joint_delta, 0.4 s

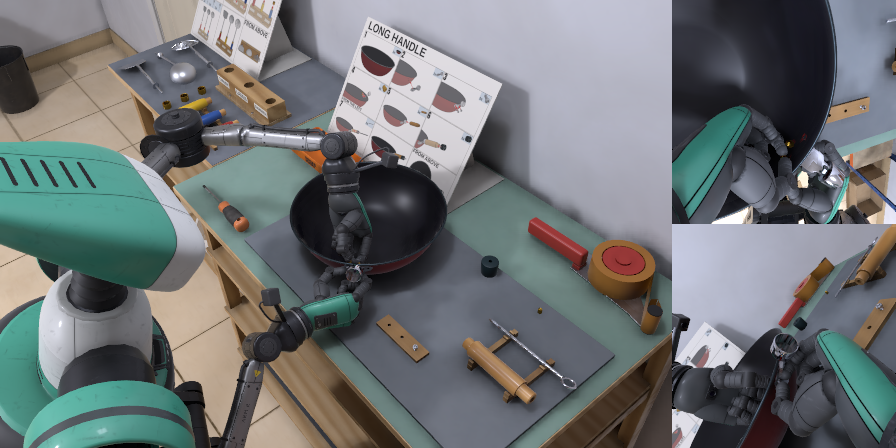R joints 20 5 -51 122 -46 -44 134, 499 127 85, 53 85 -3, 85 -53 -3, 0, tips 18 36 107, 19 55 108, 7 44 67, -10 42 59, -22 40 54. L joints 99 61 -78 100 117 -81 83, 498 132 88, -51 -77 -37, -44 -13 89, 0, tips 18 -36 106, 19 -55 108, 7 -45 63, -10 -43 56, -22 -42 51. Torso joints 108. Base. Camera 298 -659 952, 17 71 -68, 95 -30 -8

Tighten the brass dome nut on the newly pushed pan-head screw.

R500500501499500500500500t501503499i501497498m500500501r500500501l500500500 L552439450437521399645501t500502500i500498500m500500500r500500500l500500500 B500500500
